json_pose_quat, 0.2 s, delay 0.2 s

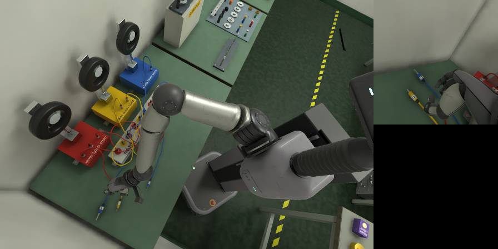R 557 -194 67, 23 34 -91, 86 -51 3, 11, tips 14 23 90, 14 57 91, 5 36 62, -9 34 55. Base. Camera 428 -128 891, -31 -24 -92, -86 48 17
{"arm": {"position": [0.557, -0.194, 0.067], "rotation": [0.092, -0.850, -0.484, -0.187], "gripper": 0.011, "thumb": [0.014, 0.023, 0.090], "index": [0.014, 0.057, 0.091], "middle": [0.005, 0.036, 0.062], "ring": [-0.009, 0.034, 0.055]}, "base": [0.000, 0.000, 0.000]}

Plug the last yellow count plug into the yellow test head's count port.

{"arm": {"position": [0.561, -0.188, 0.032], "rotation": [0.131, -0.842, -0.465, -0.241], "gripper": 0.012, "thumb": [0.014, 0.022, 0.090]}}
